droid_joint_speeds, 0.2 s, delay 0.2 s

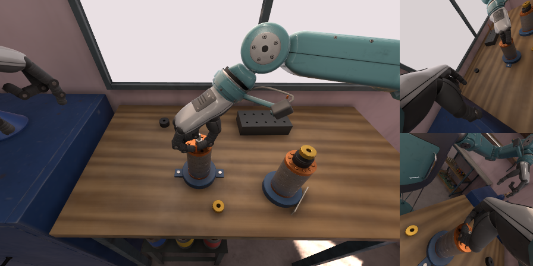R joints 111 27 -91 103 123 -57 -39, 420 18 975, -2 8 -100, -31 95 8, 0, tips 18 37 106, 19 53 108, 7 45 63. L joints 149 81 -104 127 104 -76 19, 419 288 1078, 0 0 -100, -87 50 0, 48, tips 15 -3 124, 15 -90 125, 6 -44 74. Torso joints 213. Base. Head 1 46. Camera 189 1 1267, 69 1 -72, 2 -100 0

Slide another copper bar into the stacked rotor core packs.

[-0.01, 0.00, 0.00, 0.00, -0.01, 0.00, 0.00, 1.00, -0.002, -0.025, 0.011, -0.005, 0.022, 0.015, 0.000, 0.000, 0.000, 0.00, 0.00, 0.00, 0.00, 0.00, 0.00, 0.00, 0.49, 0.000, 0.000, 0.000, 0.000, 0.000, 0.000, 0.000, 0.000, 0.000, 0.000, 0.000, 0.000, 0.00, 0.00, 0.00]
